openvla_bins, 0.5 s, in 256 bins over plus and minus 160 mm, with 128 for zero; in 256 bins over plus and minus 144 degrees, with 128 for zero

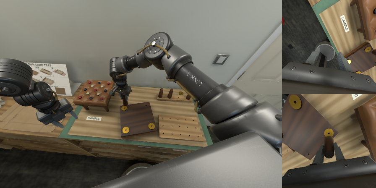R -122 31 720, 0 66 75, -91 -30 27, 30. L -365 136 493, 0 66 75, 71 -53 46, 58. Base. Head -16 49. Camera 745, 0 -66 -75

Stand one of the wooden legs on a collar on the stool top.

123 134 124 128 124 124 0 128 128 128 128 128 128 135 128 128 128 128 128
